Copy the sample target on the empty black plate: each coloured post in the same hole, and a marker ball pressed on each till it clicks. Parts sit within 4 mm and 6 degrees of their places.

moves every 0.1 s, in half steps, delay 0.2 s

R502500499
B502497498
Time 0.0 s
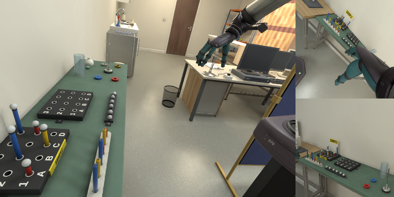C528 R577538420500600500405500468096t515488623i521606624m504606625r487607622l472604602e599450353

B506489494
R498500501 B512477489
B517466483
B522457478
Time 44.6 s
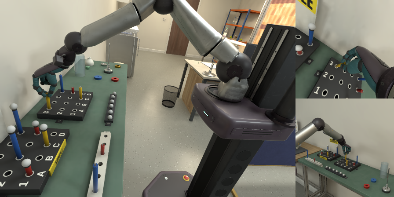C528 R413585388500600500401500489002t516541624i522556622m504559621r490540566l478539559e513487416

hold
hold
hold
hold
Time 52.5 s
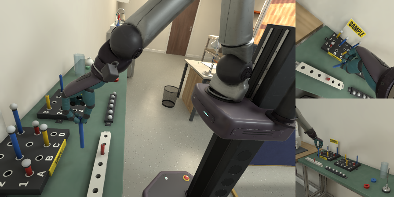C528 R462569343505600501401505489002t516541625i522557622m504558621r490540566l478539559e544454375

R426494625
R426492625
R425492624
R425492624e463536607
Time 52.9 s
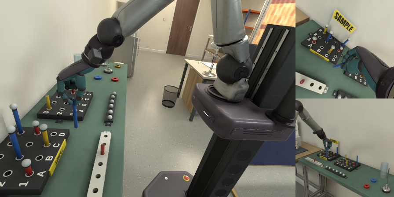C528 R451569360505600501401505489002t516541625i522557622m504558621r490540566l478539559e538456387

R425494624500500503500e466542604
R425496624500500506500
R425498624498500507500
R432504614499500508500
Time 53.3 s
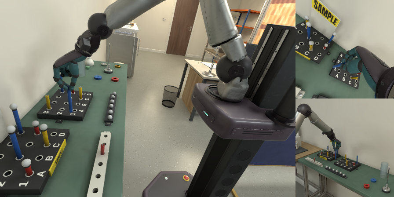C528 R438568381505600501401505488002t516541625i522557622m504558621r490540566l478539559e532462404

R442516598498500507500
R460524569
R479530540
R493526517
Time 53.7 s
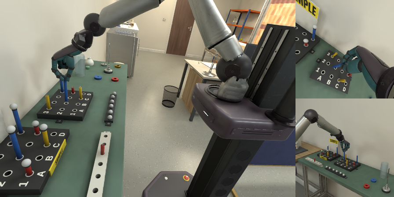C528 R427569399501600500401501488002t516541625i522557622m504558621r490540566l478539559e528470418

hold
hold
R502500499501500502500
hold
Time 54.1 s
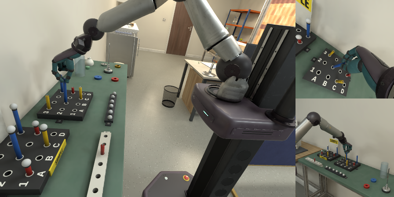C528 R425574402500600500401500488002t516541625i522557622m504558621r490540566l478539559e525474422

hold
R504502499
R507504499
R506506500
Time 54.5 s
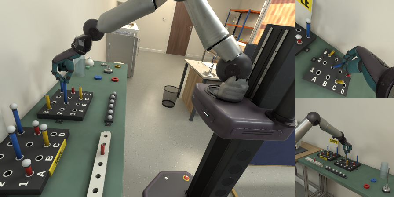C528 R425574402500600500401500488002t516541625i522557622m504558621r490540566l478539559e525474421

R503508500
R501516502
R502524499
R502528499
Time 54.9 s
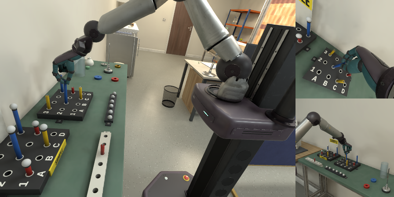C528 R425575402500600500401500488002t516541625i522557622m504558621r490540566l478539559e525475421

R502524499
R501516502
hold
hold
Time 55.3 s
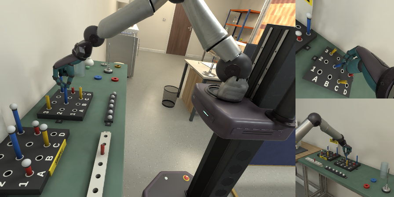C528 R425580402500600500401500488002t516541625i522557622m504558621r490540566l478539559e523476421

hold
Rt499503499i500497499m500497498
R503498500t500499500i500499500m500499500
R503496500t500498500i500502500m500502500
R503490500t500497500i500505501m500505501
R503472500t499486500i500512502m500512502
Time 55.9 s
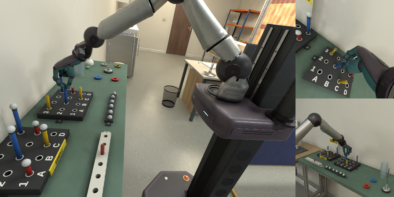C528 R425580402500600500401500488005t517538625i522558622m503558621r490540566l478539559e523476421

R505452496t499485499i501515502m501514503
R517440486t499490500i501509502m502508503
R532444467500502503500i501501501m502500502
R555462441499500508500i501496501m502497501
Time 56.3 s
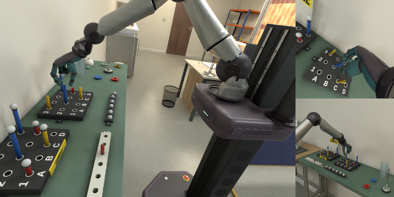C528 R425575402500600500401500488030t516526624i522571624m504571624r490540566l478539559e524475421

R574486420498500513500
R586506407499500514500i500499500
R590518403498500513500
R590522403
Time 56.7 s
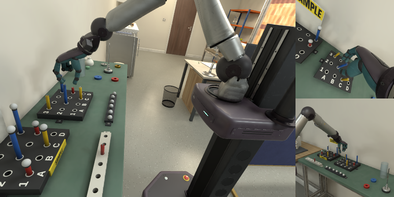C528 R434570392495600500401495488029t515525625i524569625m506569625r490540566l478539559e531466413

R590524406498500504500
R590526406
R589526404
R589526404
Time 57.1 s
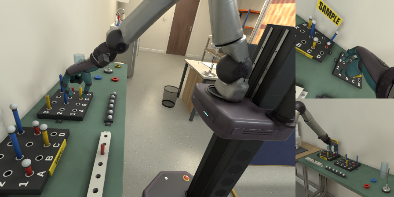C528 R448574376490600499401490488030t515525625i523569625m506569625r490540566l478539559e536458391

R589526404
R587526405500500494500
R586528404502500490500
R583536407502500485500
